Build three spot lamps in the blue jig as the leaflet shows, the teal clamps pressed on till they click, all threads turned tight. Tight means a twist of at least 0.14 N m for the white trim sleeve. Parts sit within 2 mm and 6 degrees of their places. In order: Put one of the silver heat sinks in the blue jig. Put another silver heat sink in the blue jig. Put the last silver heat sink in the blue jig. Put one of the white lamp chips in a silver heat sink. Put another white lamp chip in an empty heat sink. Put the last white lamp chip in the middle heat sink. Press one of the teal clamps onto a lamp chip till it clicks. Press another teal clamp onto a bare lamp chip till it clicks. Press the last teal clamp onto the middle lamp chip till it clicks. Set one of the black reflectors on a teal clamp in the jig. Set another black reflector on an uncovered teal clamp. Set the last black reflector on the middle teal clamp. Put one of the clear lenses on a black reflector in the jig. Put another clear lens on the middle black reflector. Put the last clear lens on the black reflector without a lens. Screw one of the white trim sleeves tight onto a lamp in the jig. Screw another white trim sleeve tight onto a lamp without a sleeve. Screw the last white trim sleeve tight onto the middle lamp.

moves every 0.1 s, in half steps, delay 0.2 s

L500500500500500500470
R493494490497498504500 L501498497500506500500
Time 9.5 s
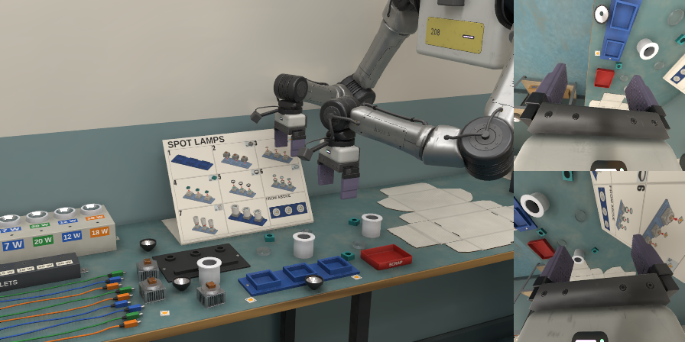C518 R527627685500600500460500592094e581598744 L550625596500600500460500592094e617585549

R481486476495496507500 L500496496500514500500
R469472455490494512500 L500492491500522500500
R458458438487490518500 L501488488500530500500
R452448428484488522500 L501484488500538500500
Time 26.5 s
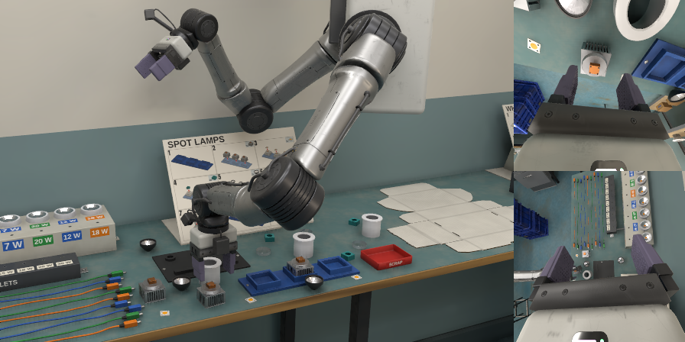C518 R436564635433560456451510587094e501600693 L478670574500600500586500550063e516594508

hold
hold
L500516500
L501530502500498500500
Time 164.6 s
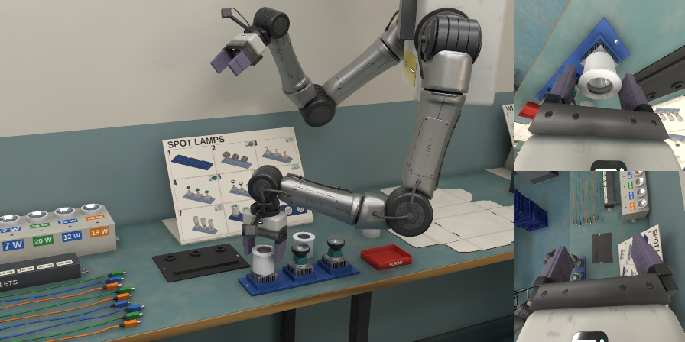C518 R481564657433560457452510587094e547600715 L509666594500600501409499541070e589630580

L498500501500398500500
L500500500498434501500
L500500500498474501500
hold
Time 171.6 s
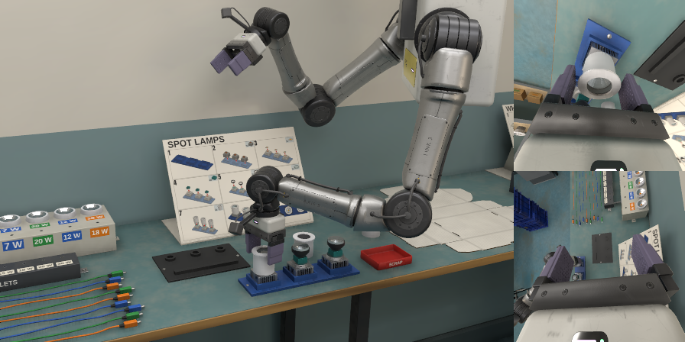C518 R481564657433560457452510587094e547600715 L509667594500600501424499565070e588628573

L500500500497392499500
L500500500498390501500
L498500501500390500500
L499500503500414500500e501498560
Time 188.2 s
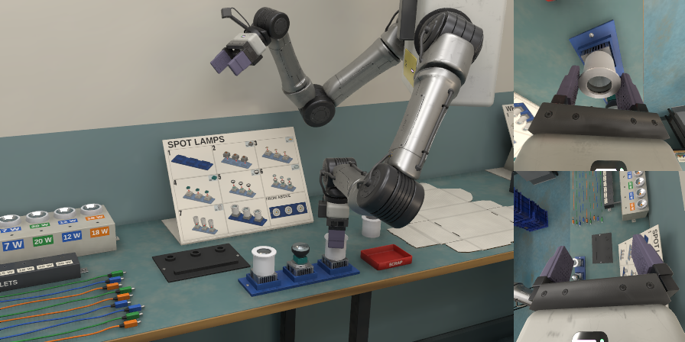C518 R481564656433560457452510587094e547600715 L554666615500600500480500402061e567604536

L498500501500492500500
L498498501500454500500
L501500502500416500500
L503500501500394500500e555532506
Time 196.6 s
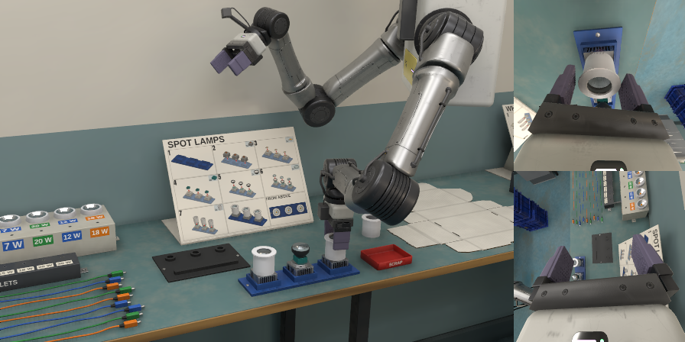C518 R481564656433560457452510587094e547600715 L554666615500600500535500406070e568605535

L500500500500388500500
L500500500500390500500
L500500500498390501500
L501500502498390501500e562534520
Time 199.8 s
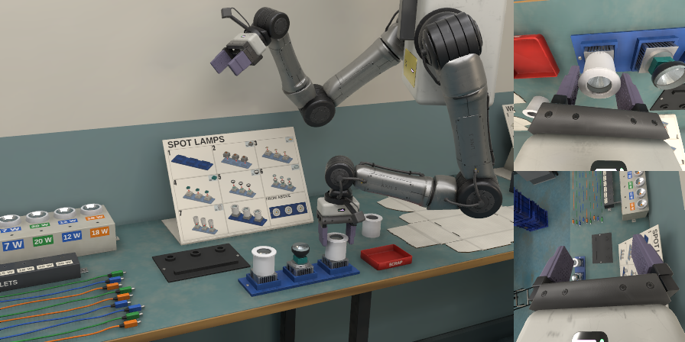C518 R481564656433560457452510587094e547600715 L554666615500600499402500483058e635626602

L500500500500522500500e495506471
L500500500500564500500
L500500500500596500500
L500500500500608500500e463510391
L501500502502608499500
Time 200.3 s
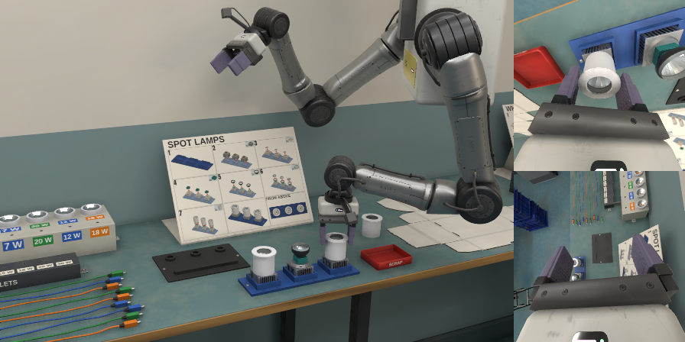C518 R481564656433560457452510587094e547600715 L554666615500600499402500520058e632628591

L500500500502608499500
L500500500500608500500
L498500501500608500500
L498500501500608500500e432486413
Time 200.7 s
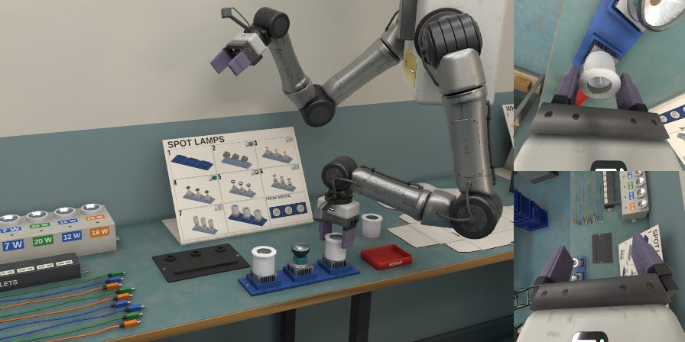C518 R481564656433560457452510587094e547600715 L554666615500600500444500583058e623628570

L498500501500608500500
L499500503502608499500
L501500502502608499500
L501500502500608500500
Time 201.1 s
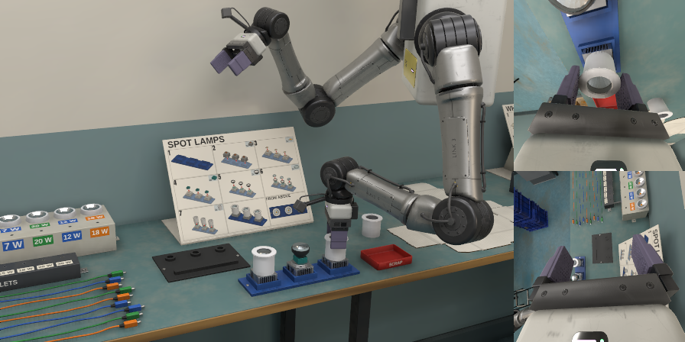C518 R481564656433560457452510587094e547600715 L554666615500600499517501599058e609625554

L501500502500610500500
L501500502502610499500
L501500502502608499500
L501500502500608500500
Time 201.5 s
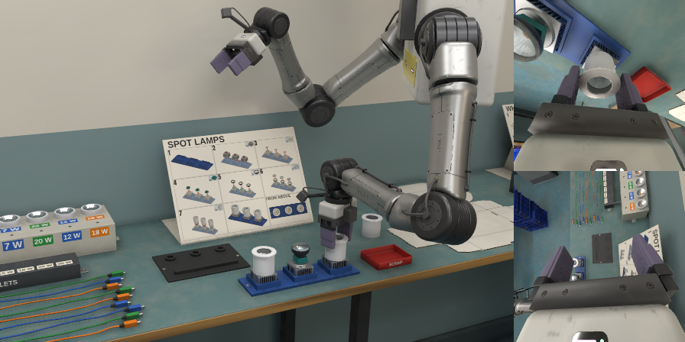C518 R481564656433560457452510587094e547600715 L554666615500600500581500559058e595619544

L501500502500608500500
L501500502500608500500
L501500502500608500500
L501500502499610498500
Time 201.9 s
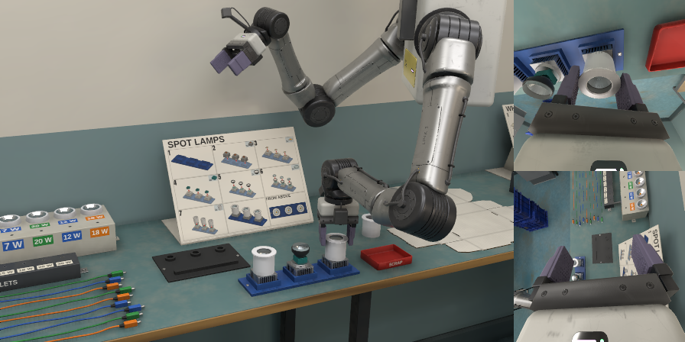C518 R481564656433560457452510587094e547600715 L554667615500600500600500496058e585615539

L501500502499610498500
L500500500500608500500
L502500499500608500500
L500500500500586500500
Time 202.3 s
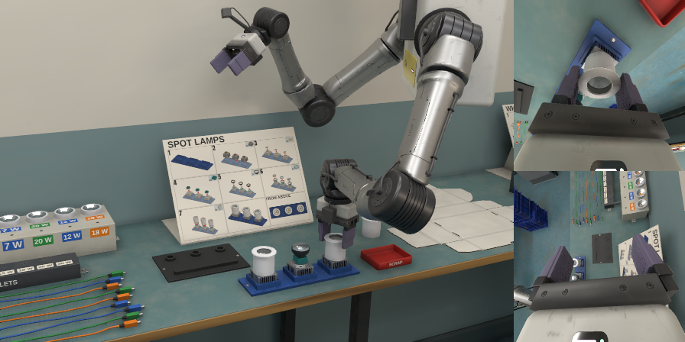C518 R481564656433560457452510587094e547600715 L554667615500600500562500421058e571607536

L500500500500546500500
hold
L501500502500500500500
hold
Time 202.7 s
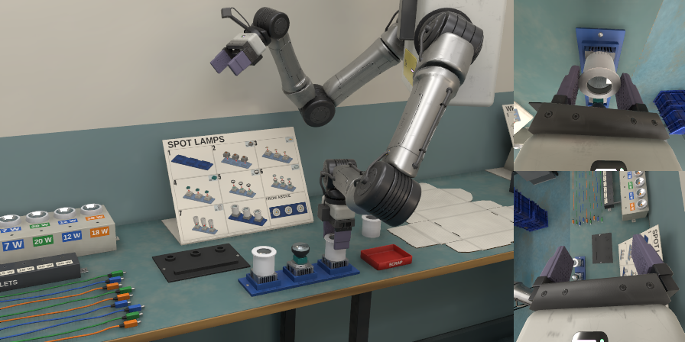C518 R481564656433560457452510587094e547600715 L554667615500600500527500404058e566604535

L501500502500508500500
L501500502500524500500
L501500502500538500500
L501500502502542499500
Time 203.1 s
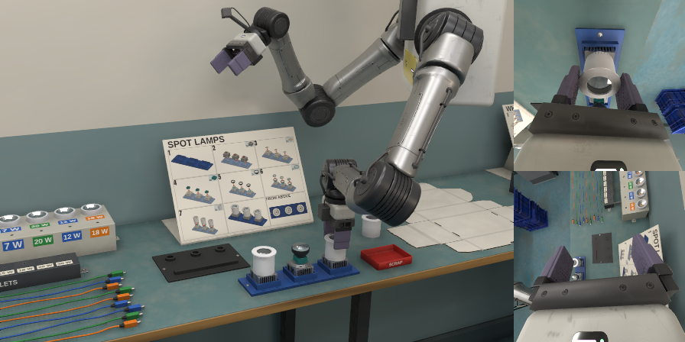C518 R481564656433560457452510587094e547600715 L554667615499600500521500402058e566604536

L501500502502542499500
L501500502500542500500
L501500502500544500500
L501500502500544500500
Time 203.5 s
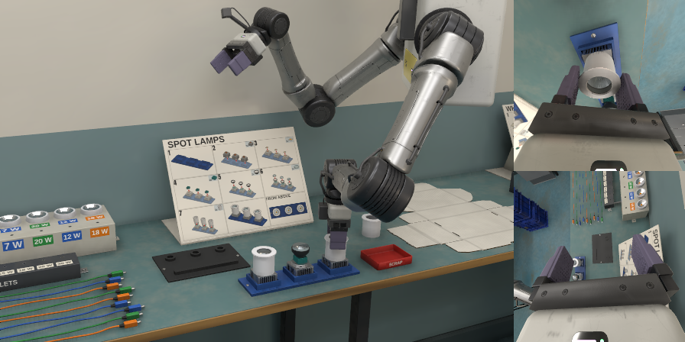C518 R481564656433560457452510587094e547600715 L554667614500600500495500400058e563602536

L500500500500500500504
hold
hold
hold
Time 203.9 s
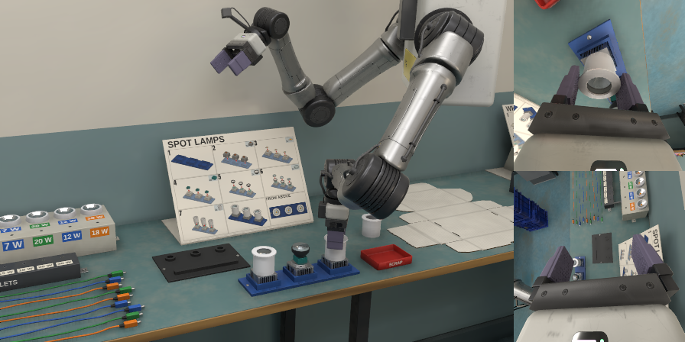C518 R481564656433560457452510587094e547600715 L554667615500600500483500401059e560600536

hold
L500500500500502500500
L500500500500516500500
L500500500500528500500
L500500500500524500500
L501500502500512500514
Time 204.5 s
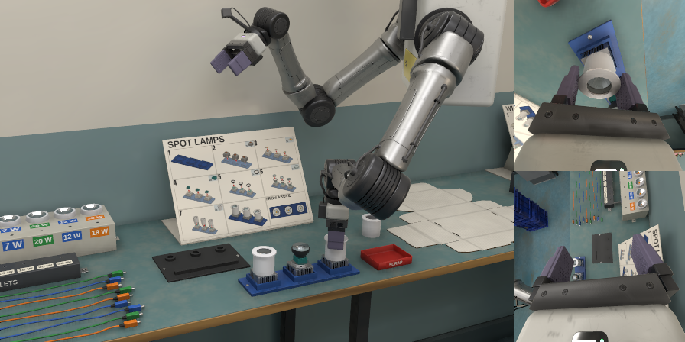C518 R481564656433560457452510587094e547600715 L554667615500600500480500402059e561600536

hold
hold
hold
hold
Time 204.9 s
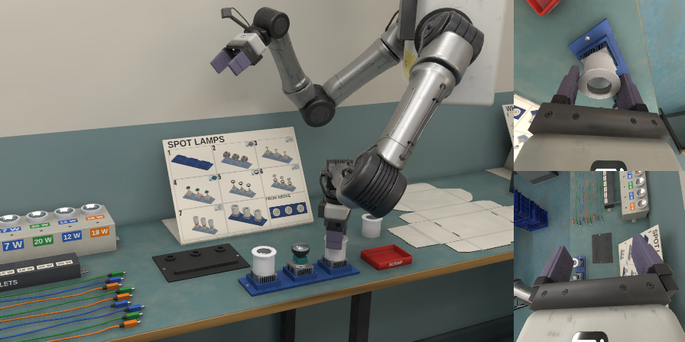C518 R481564656433560457452510587094e547600715 L554667614500600500471500404059e559600536

hold
hold
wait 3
L499496498
L500476500
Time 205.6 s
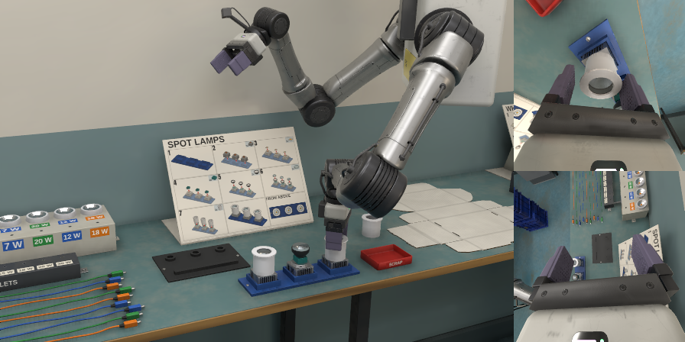C518 R481564657433560457452510587094e547600715 L555667615500600500470500405073e559600536

L503456505500498500500
L511452521500488500500
L521460537500476500500
L531478554500466500500
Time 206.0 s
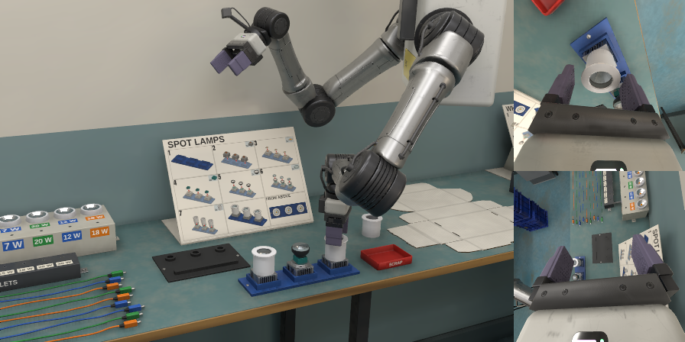C518 R481564656433560457452510587094e547600715 L555662615499600500470500405073e558599535

L536492563500462500500
L538500566500460500500
L538500566500460500500
L537500564500460500500
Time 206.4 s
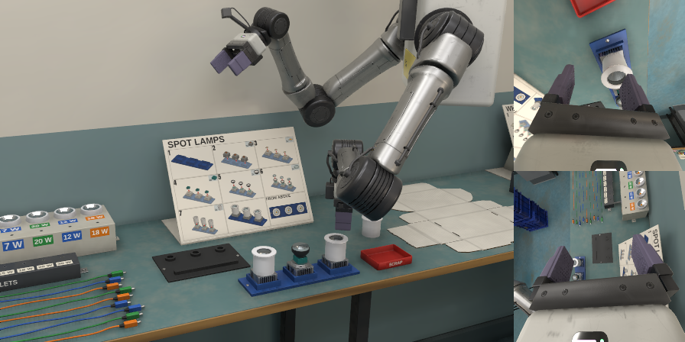C518 R481564656433560457452510587094e547600715 L561657626500600500494500400073e560608547

L537500564500460500500
L537500564500460500500
L540500565500460500500
L537500564500460500500
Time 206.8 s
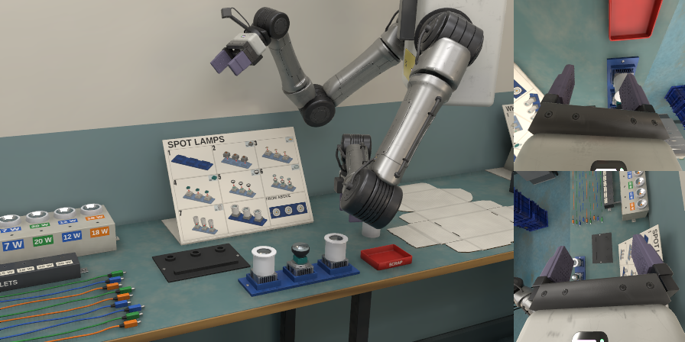C518 R481564656433560457452510587094e547600715 L568657640500600499523499403073e565617560

L537500564502462499500
L537500564502460499500
L537500564500460500500
L538500566500460500500
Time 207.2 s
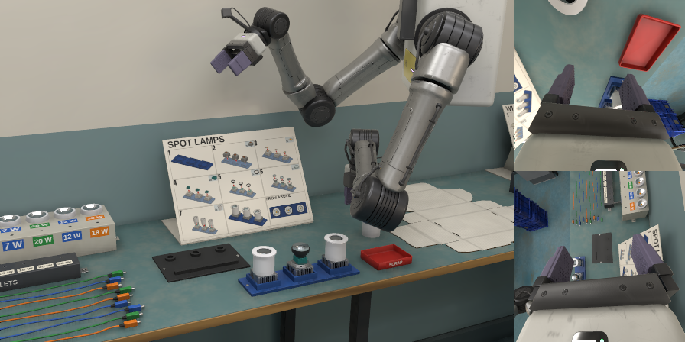C518 R481564657433560457452510587094e547600715 L575657651500600500546500411073e571623571

L537502564500462500500
L534506559500460500500
L530516550500464500500
L520542535501476502500
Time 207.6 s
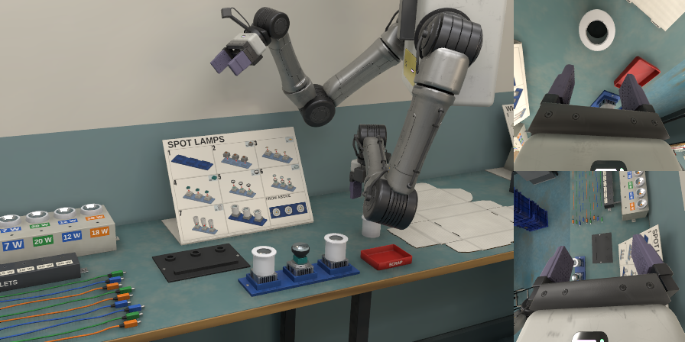C518 R481564657433560457452510587094e547600715 L583657666500600500572500430073e583629588

L511564521
L504558507
L502534504
L500514500
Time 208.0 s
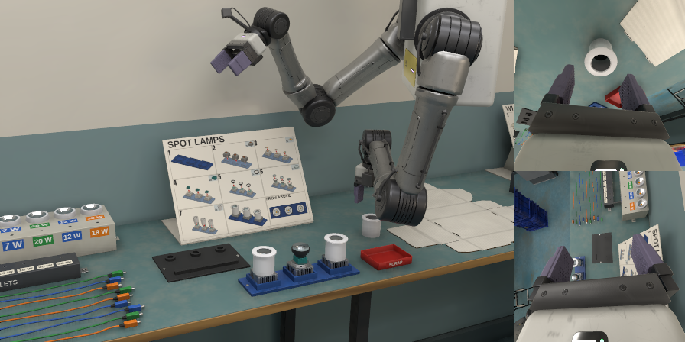C518 R481564656433560457452510587094e547600715 L587666673500600500581500442073e588630592

hold
hold
L500500500
hold
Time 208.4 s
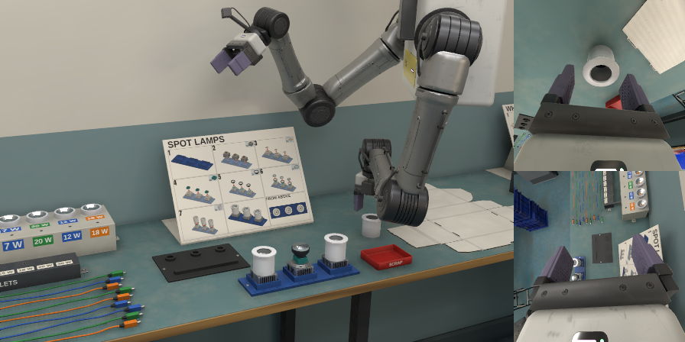C518 R481564656433560457452510587094e547600715 L587669673500600500581500441073e588630592

hold
hold
L502502499
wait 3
L500514500
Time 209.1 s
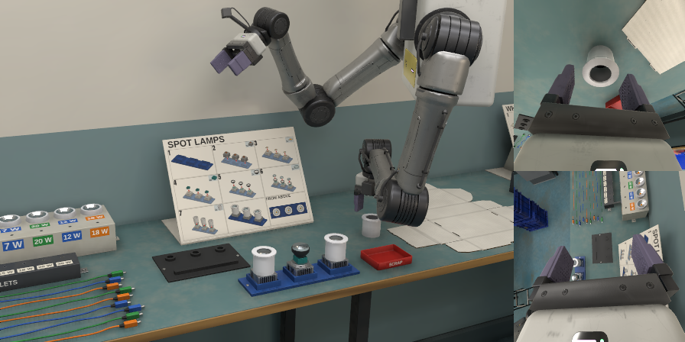C518 R481564656433560457452510587094e547600715 L587670673500600500581500441073e588630591

L501528497499502498500
L501534497
L501528497
L500518500
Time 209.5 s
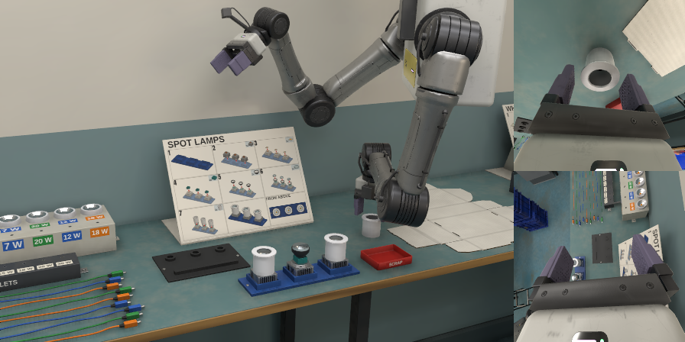C518 R481564656433560457452510587094e547600715 L587674673500600499580499440073e588630591

hold
hold
L500498500500500500482
hold
L500500500
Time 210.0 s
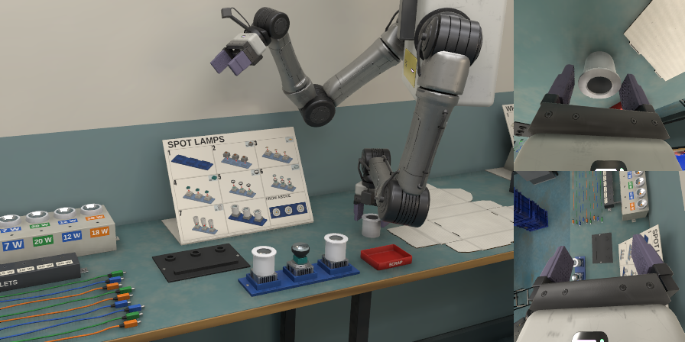C518 R481564656433560457452510587094e547600715 L587676673500600500580499440073e589630591

hold
hold
hold
hold
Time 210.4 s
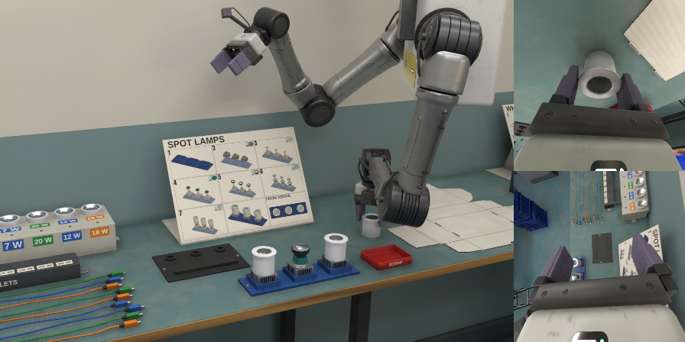C518 R481564656433560457452510587094e547600715 L587676673501600499580499440059e589630591

L500500500500500500494
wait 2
L500476500
L500450500e503500501
L497420499
L496406496500498500500
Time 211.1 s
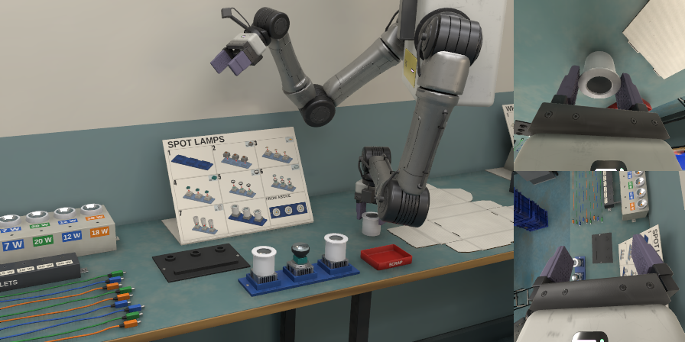C518 R481564656433560457452510587094e547600715 L587671672500600500580499440058e589630591

L482406482500492500500
L469420464500486500500
L454446445500476500500
L446470433498468501500
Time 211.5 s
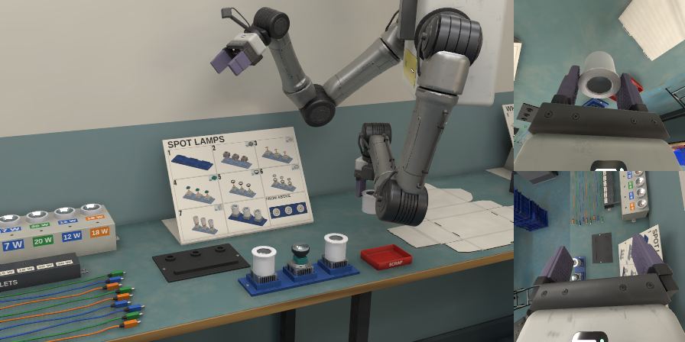C518 R481564657433560457452510587094e547600715 L584653669500600500583500444058e587630590

L438490426498462501500
L434498421500460500500
L431502416500462500500
L430502414500462500500
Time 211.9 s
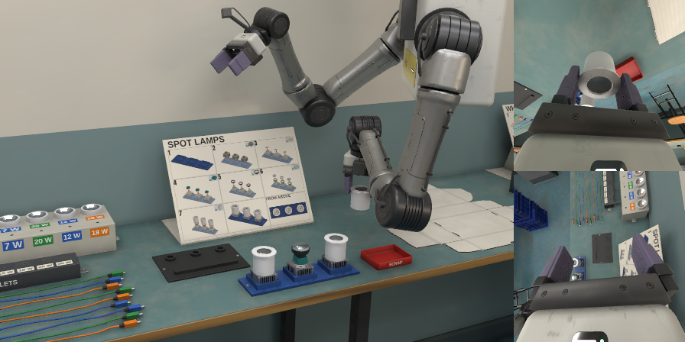C518 R481564657433560457452510587094e547600715 L574650656500600500593500463058e586629582

L431500416498462501500
L429500417498460501500
L429500417500462500500
L431500416500462500500e507486447
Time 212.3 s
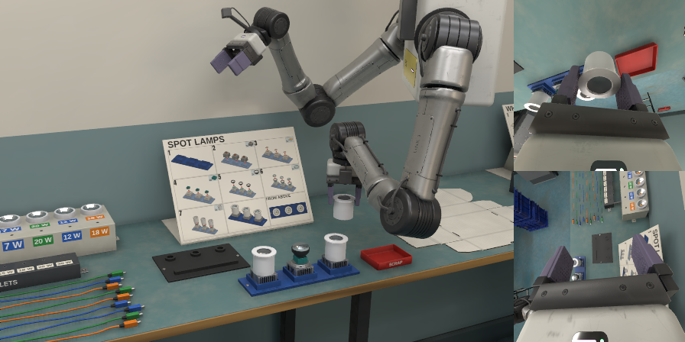C518 R481564657433560457452510587094e547600715 L558650637501600500600499494058e587626564

L432500418498462501500e508486453
L432500418498462501500
L429500417500462500500
L432500418500462500500
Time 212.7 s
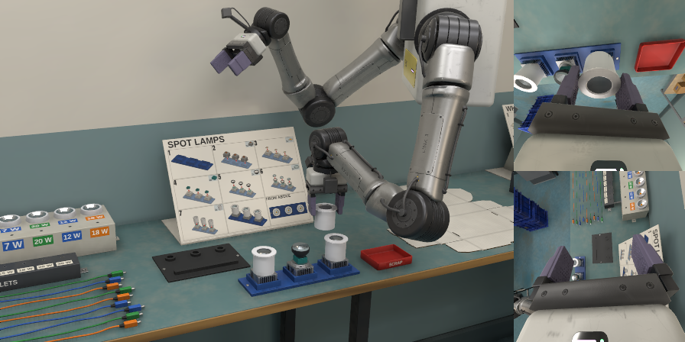C518 R481564657433560457452510587094e547600715 L544650620501600500598499521058e588623554

L443504432498466501500
L459508449498474501500
L476512470
L489512488
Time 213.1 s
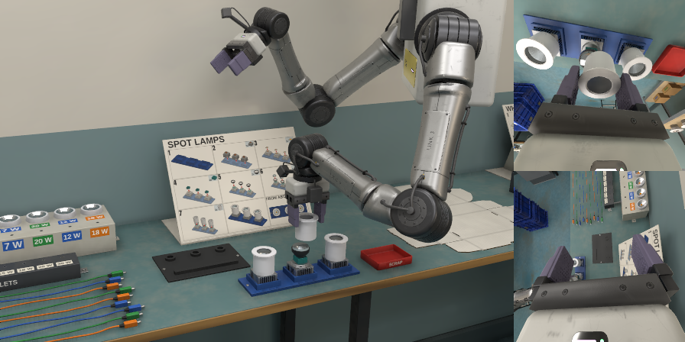C518 R481564656433560457452510587094e547600715 L532651606501600500590499543058e588620548

hold
L501504502
hold
L500500500
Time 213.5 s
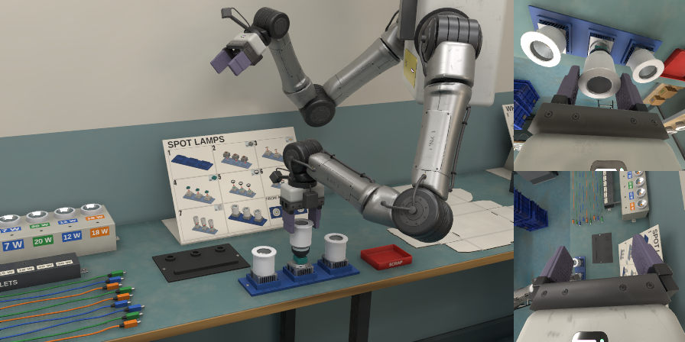C518 R481564657433560457452510587094e547600715 L531652604501600500590500544058e588620547

hold
L500502500
L501504502501498502500
L501510502
L500516500
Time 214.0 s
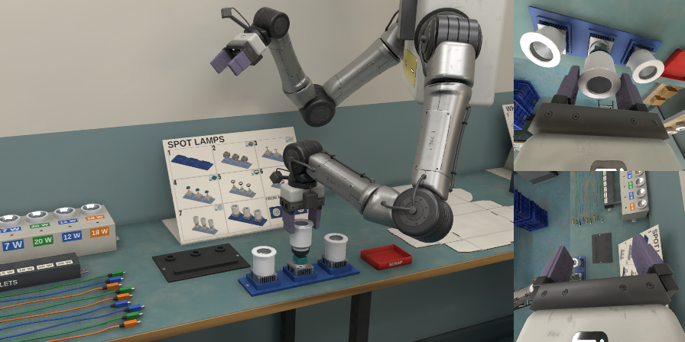C518 R481564656433560457452510587094e547600715 L531653604500600500589500545058e588620547

L500522500
L500526500
L500532500
L500538500
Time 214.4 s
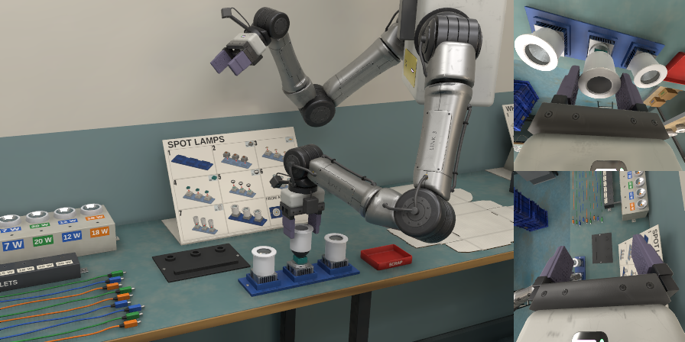C518 R481564656433560457452510587094e547600715 L531656604500600500589500545058e589620547

L500534500
L500528500
L500520500
L500516500
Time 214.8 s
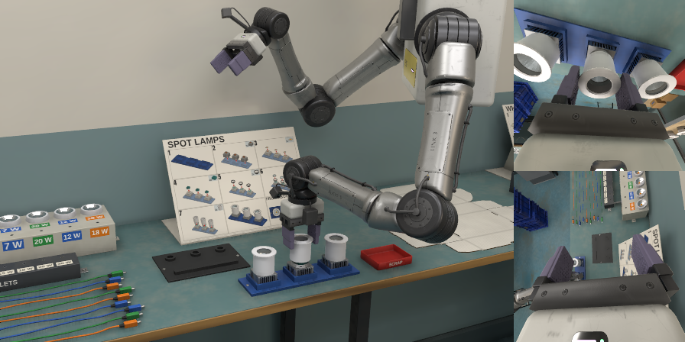C518 R481564657433560457452510587094e547600715 L531663604500600500589500545058e590621548

L500508500
hold
hold
L500502500500540500500
L500502500500580500500
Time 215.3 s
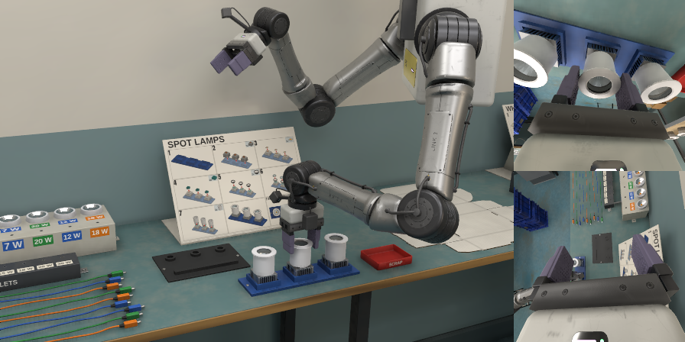C518 R481564656433560457452510587094e547600715 L531666604500600500589500545058e591621548

L499502498500602500500e459470463
L500502500498602501500
L500502500498602501500
L500502500500602500500
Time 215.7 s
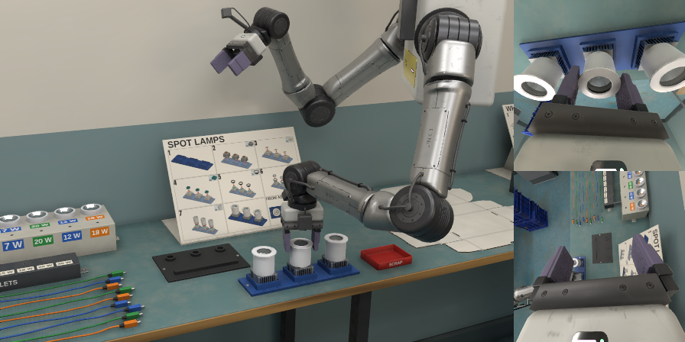C518 R481564656433560457452510587094e547600715 L531666604500600500600500494058e583616541

L500502500502602499500
L500502500500602500500
L500502500500600500500
L500502500500602500500
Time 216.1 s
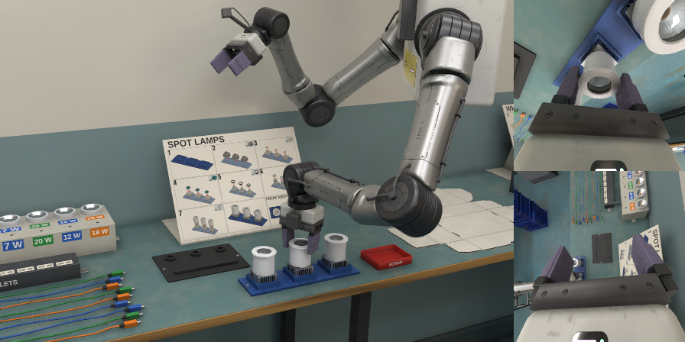C518 R481564656433560457452510587094e547600715 L531666604500600500577500436058e577610537

L500502500500602500500e471474488
L502502499500594500512
L502502499500560500500
L502502499500524500500
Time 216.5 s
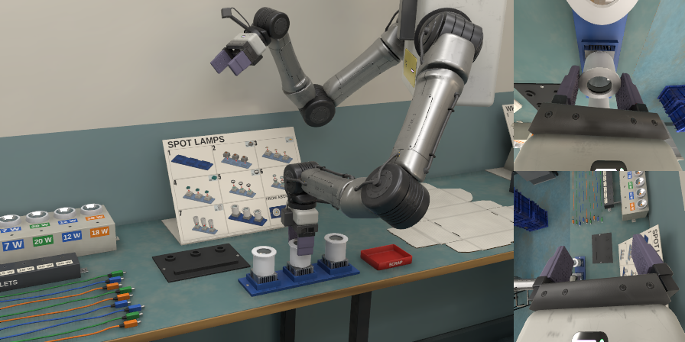C518 R481564656433560457452510587094e547600715 L531666604500600500508500400058e568603533

hold
L498500501500492500500
L498498501500456500500
L500500500500416500500
